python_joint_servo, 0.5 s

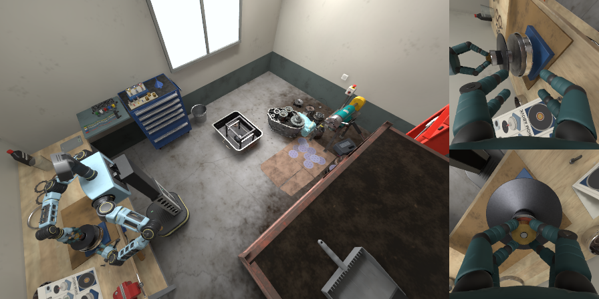R joints 76 -1 -84 78 75 -93 33, 428 92 1102, 0 0 -100, 71 71 0, 15, tips 19 -16 129, 19 16 130, -19 15 130, -19 -16 130. L joints -67 50 32 124 124 -44 -90, 313 272 1060, 47 -74 -48, -28 39 -88, 48, tips 19 32 131, 19 -32 131, -19 -32 131, -19 32 131. Torso joints 891. Base. Camera -369 864 2365, -30 -45 -84, -79 62 -5
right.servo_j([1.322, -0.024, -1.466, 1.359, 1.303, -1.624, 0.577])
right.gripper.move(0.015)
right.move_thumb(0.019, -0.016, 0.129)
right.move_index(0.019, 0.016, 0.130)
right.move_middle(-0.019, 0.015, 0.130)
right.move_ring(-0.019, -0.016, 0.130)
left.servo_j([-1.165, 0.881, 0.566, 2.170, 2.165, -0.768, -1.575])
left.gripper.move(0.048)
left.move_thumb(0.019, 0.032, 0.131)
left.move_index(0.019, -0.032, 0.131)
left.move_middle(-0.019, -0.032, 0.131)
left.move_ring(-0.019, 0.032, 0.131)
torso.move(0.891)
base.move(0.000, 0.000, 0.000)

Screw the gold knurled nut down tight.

right.servo_j([1.235, -0.036, -1.368, 1.367, 1.193, -1.696, 1.949])
right.gripper.move(0.000)
right.move_thumb(0.019, 0.003, 0.120)
right.move_index(0.019, -0.015, 0.112)
right.move_middle(-0.019, -0.014, 0.113)
right.move_ring(-0.019, 0.014, 0.112)
left.servo_j([-1.164, 0.880, 0.563, 2.168, 2.165, -0.769, -1.578])
left.gripper.move(0.047)
left.move_thumb(0.019, 0.033, 0.131)
left.move_index(0.019, -0.031, 0.131)
left.move_ring(-0.019, 0.033, 0.131)
